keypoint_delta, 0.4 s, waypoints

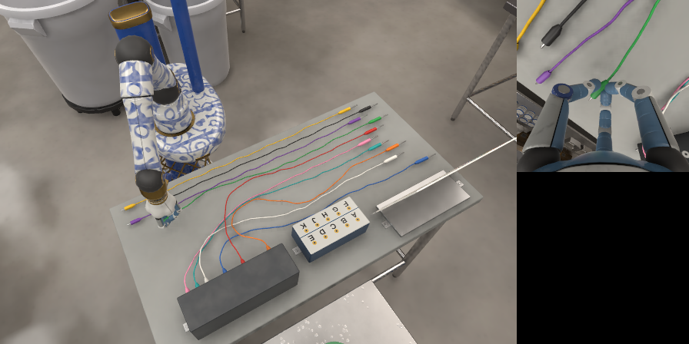R -338 1078 554, -6 100 4, 79 7 -61, 6, tips 0 -12 146, 6 9 143, -5 9 143. Base. Camera 2007, -3 83 56, 100 4 0

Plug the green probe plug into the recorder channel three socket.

R588497480491501473519500489t500524486i479482481m520483482 B500500500
